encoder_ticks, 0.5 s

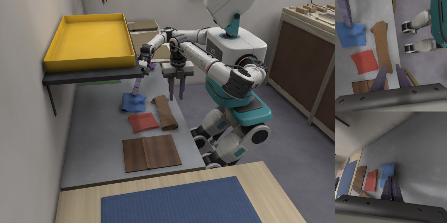R joints 79 46 -83 105 -97 43 -111, 549 -40 49, 39 64 -67, -2 -72 -70, 3. L joints 113 50 -90 114 113 -96 -24, 382 184 141, 0 -7 -100, -100 2 0, 33. Torso joints 212. Base. Camera 657 1172 756, -19 -80 -56, -97 22 1
2950,2571,1108,3245,942,2541,783,3,3336,2614,1024,3349,3334,956,1771,33,212,0,0,2048

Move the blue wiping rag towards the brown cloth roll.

2902,2612,1109,3243,967,2491,715,0,3336,2614,1023,3350,3334,956,1771,33,212,0,0,2048
